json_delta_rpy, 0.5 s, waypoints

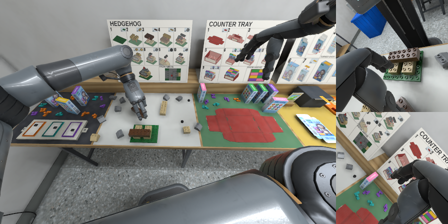R 400 -377 306, 0 0 -100, 100 1 0, 96, tips 17 -13 122, 29 106 123, 6 107 125, -18 107 121. L 507 40 82, -1 1 -100, 93 37 -1, 96, tips 17 13 122, 29 -102 125, 6 -107 125, -13 -40 67. Head -14 51. Camera 124 -19 497, 61 -15 -77, -24 -97 0

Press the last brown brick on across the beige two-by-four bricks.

{"right": {"position": {"x": -0.2, "y": 0.2, "z": 0.0}, "rotation": {"roll": -0.2, "pitch": -0.2, "yaw": -0.6}, "thumb": {"thumb_x": 0.0, "thumb_y": 0.1, "thumb_z": 0.0}}, "left": {"position": {"x": 43.7, "y": 0.3, "z": -14.9}, "rotation": {"roll": -0.2, "pitch": -0.8, "yaw": 16.6}, "thumb": {"thumb_x": 0.1, "thumb_y": 0.0, "thumb_z": 0.1}, "index": {"index_x": 0.1, "index_y": -4.2, "index_z": -1.7}, "middle": {"middle_x": 0.0, "middle_y": -0.2, "middle_z": 0.0}, "ring": {"ring_x": -0.1, "ring_y": 0.0, "ring_z": 0.1}}}
